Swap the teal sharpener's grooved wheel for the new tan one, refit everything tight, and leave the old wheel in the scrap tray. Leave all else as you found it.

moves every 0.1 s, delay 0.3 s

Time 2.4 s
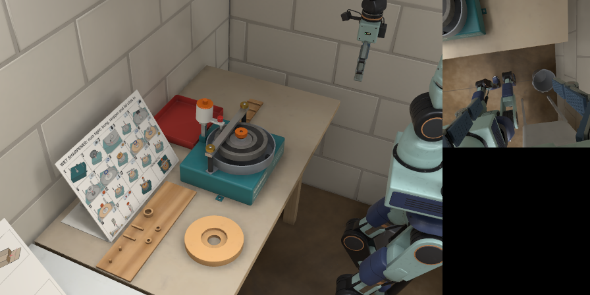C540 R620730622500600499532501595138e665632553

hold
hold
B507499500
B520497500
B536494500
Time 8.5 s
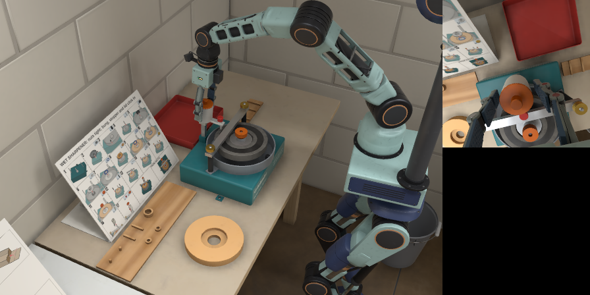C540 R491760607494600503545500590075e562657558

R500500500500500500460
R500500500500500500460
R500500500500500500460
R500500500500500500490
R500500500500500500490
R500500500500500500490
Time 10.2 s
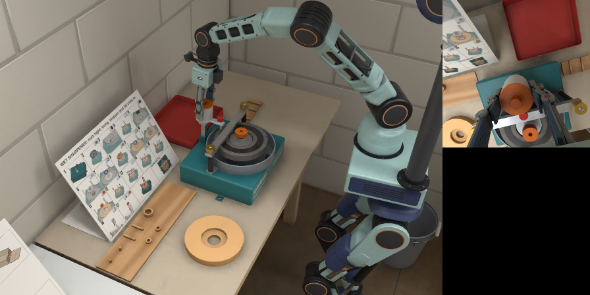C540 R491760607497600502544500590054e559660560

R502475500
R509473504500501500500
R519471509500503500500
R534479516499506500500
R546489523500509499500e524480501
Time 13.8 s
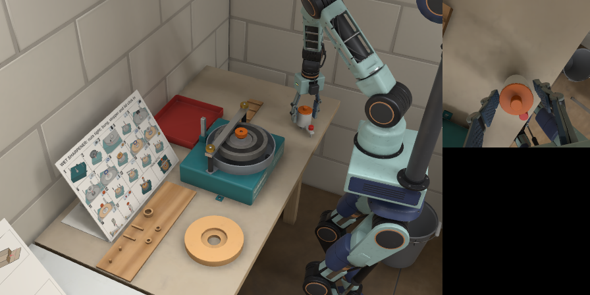C540 R585798653500600500595500532075e575658601

R491464497500520500500
R483462493499536500500
R475466489499547500500
R471471487500554500500e480504461
R468477486500555500500e476510462
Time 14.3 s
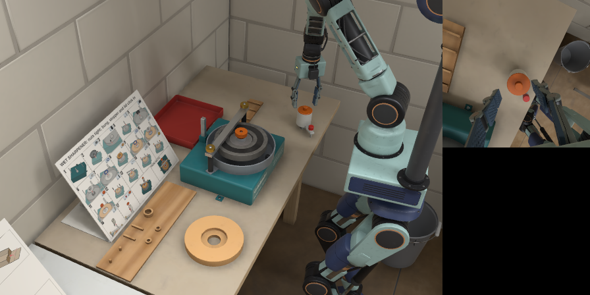C540 R581779652500600500600500504056e576650587

R465479485500556500500e476513464
R464482485500556500500e476516466
R464484484500556501500e476520468
R463485484500557501500e476523469
R462486484500557501500e478525471
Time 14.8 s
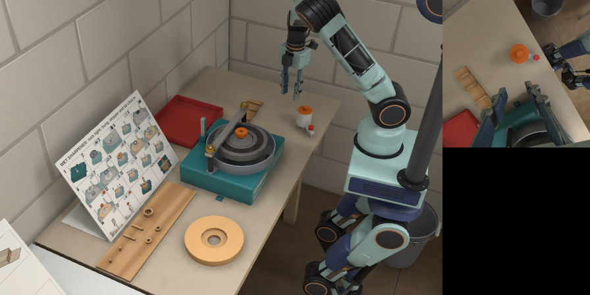C540 R564766644500600501556500417042e565655566

R463488484499556501500e480526474
R463487483499557501500
R462487483500557501500
R463488484500553500500
R465492485500544500500e488524485
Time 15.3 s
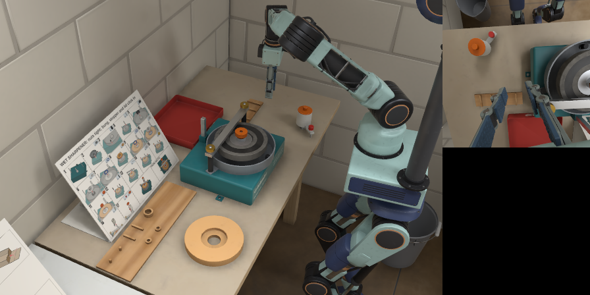C540 R544758635500600500454500411042e553668550

R468498486500532501500e490520489
R477506490499518501500
R486511494499508501500
R494509498
hold
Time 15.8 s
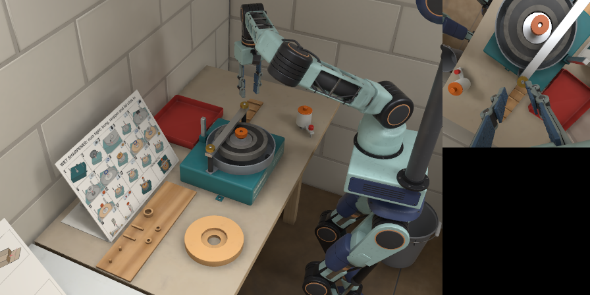C540 R527755627501600500407501463042e548679542

hold
hold
R500510500500502500500
R500521500500503500500
R500523500
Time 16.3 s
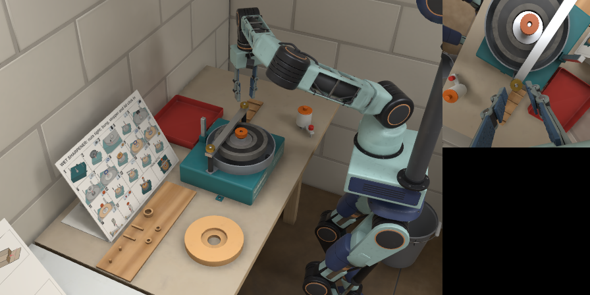C540 R525757627500600500406500465042e547680542

R500517500
R500510500
hold
R500500500
R500499500500501500460
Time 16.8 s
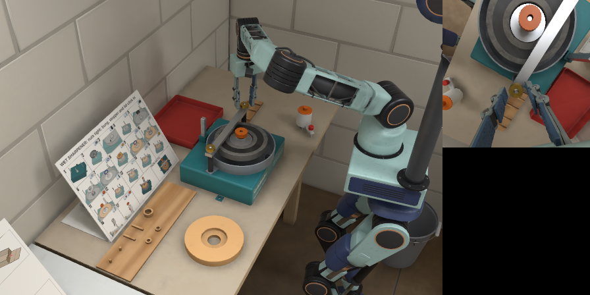C540 R525767627500600500406500467042e545683543

R500500500500501500460
R500500500500500500461
hold
hold
hold
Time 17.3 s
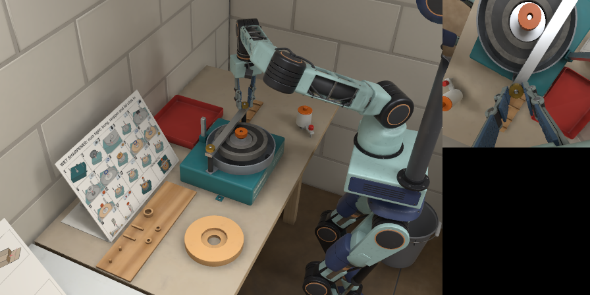C540 R525767627500600500405500468028e545683543

hold
hold
R500500500500475500500e502495500
R500500500500451500500
R500500500500442500500
R500500500500442500500e509482505
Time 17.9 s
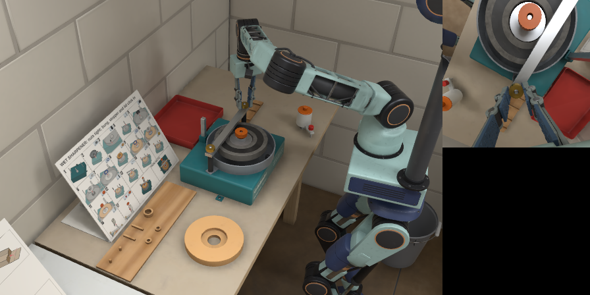C540 R525767627500600500407500463028e545683543

R500499500500441500500
R500499500500440499500
R500499500500440499500e511482509
R500499500500442500500
R500499500500442500500
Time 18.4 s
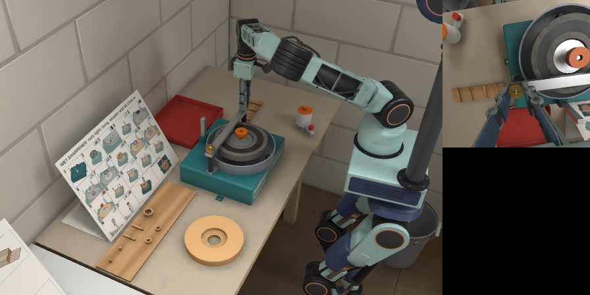C540 R525767627500600500490500401028e551672547

R500499500500442500500e512482512
R500499500500442500500
R500499501500440500500
R500499501500441499500e513485515
R500499501500441499500
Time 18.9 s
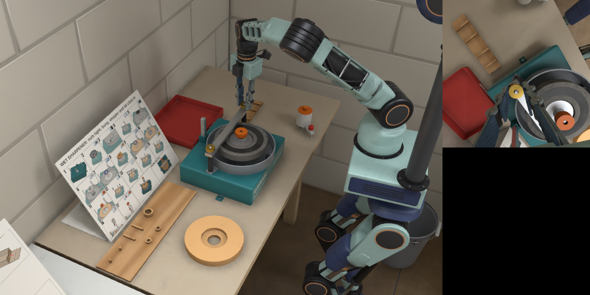C540 R525767627500600500584500446028e558662553

R500499501500442499500
R500499501500442499500e512489515
R499499501500441499500
R499499501500441499500
R499499501500442500500e511491514
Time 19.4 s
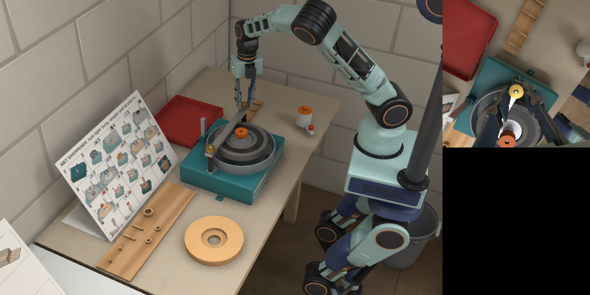C540 R525767627500600500586500551028e565654561

R499499501500441500500
R499499500500441500500
R499499500500441500500
R499499500500441500500e510494512
R499499501500442500500
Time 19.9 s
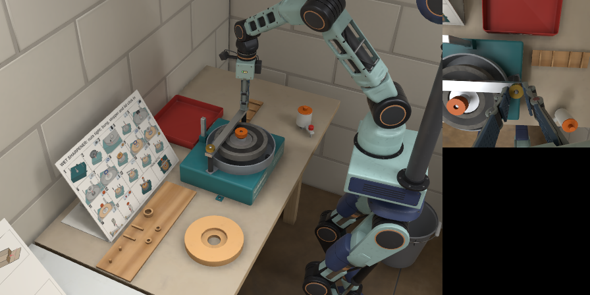C540 R525767627500600500492500600028e572649570

R499499500500442500500
R499499500500442500500
R499499500500442500500
R499499500500442500500e508498510
R499499500500442500500
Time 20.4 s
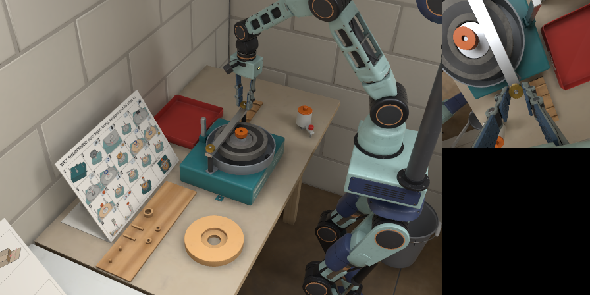C540 R525767627500600500407500537028e577646577

R499499500500446500500
R499499500500465500500
R499499500500488500500
hold
hold
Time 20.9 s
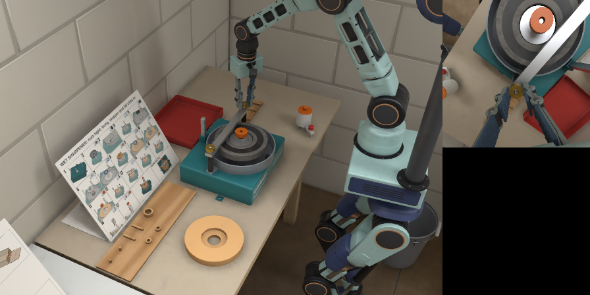C540 R526767627500600500421500439028e581646583

R499499500500500500514
hold
hold
hold
R501501500500514500500
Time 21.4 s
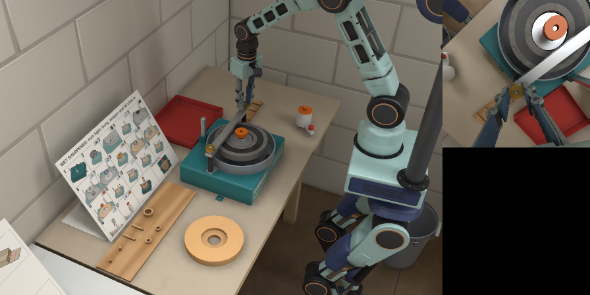C540 R525766627500600500424500435036e581645583

R501500500500538500500
R500500499500554500500
R500500500500558500500
R500501500500560500500
R500500500500560500500
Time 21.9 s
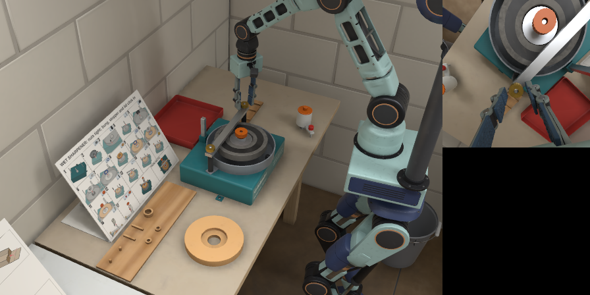C540 R525766627500600500406500467042e580646580

R500500500500560500500e489504485
R500500500500559501500
R500500500500559500500
R500500500500559500500
R499500500500559500500e488507485
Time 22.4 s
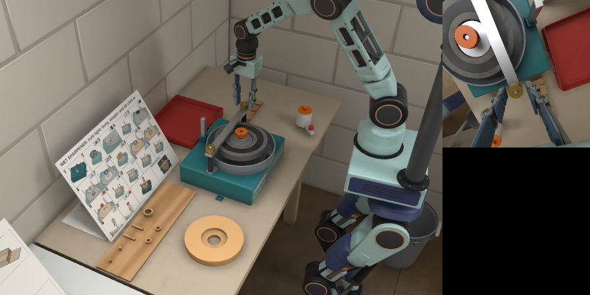C540 R525766627500600500430500571042e575647573

R500500500500560500500
R500500500500559501500
R501501500500559501500e487509484
R501500500500560500500
R499500499500559500500
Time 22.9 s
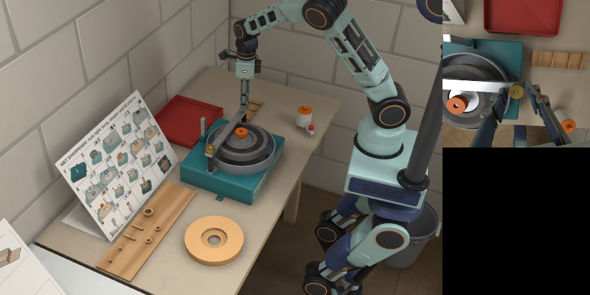C540 R525766627500600500534500594042e569651566

R500500500500558501500e486513485
R501501500500558501500
R500501500500559500500
R500500500500560500500
R500500500500559500500e485518485
